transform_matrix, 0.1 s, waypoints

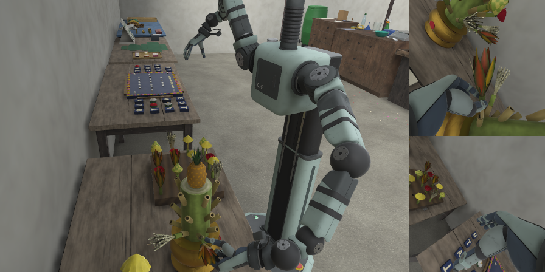R 182 -545 1159, 0 0 -100, 100 0 0, 81, tips 13 -10 103, 18 89 104, 3 90 105, -11 90 102. L 554 375 901, 37 -93 7, -75 -26 61, 0, tips 14 -31 104, 13 -51 105, 6 -38 52, -8 -37 47. Base. Camera 803 849 1513, -39 -79 -47, -90 43 3
right matrix: 0.000 1.000 -0.002 0.182 1.000 0.000 0.001 -0.545 0.001 -0.002 -1.000 1.159; gripper: 0.081; thumb: 0.013 -0.010 0.103; index: 0.018 0.089 0.104; middle: 0.003 0.090 0.105; ring: -0.011 0.090 0.102
left matrix: 0.544 -0.752 0.372 0.554 0.279 -0.256 -0.925 0.375 0.791 0.607 0.071 0.901; gripper: 0.000; thumb: 0.014 -0.031 0.104; index: 0.013 -0.051 0.105; middle: 0.006 -0.038 0.052; ring: -0.008 -0.037 0.047
base: 0.000 0.000 0.000

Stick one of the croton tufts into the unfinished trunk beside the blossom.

right matrix: 0.000 1.000 -0.001 0.182 1.000 0.000 0.001 -0.545 0.001 -0.001 -1.000 1.159
left matrix: 0.544 -0.752 0.372 0.553 0.279 -0.256 -0.926 0.369 0.792 0.607 0.070 0.895; thumb: 0.015 -0.039 0.102; index: 0.014 -0.042 0.103; middle: 0.006 -0.038 0.053; ring: -0.008 -0.035 0.047
base: 0.000 -0.001 0.000
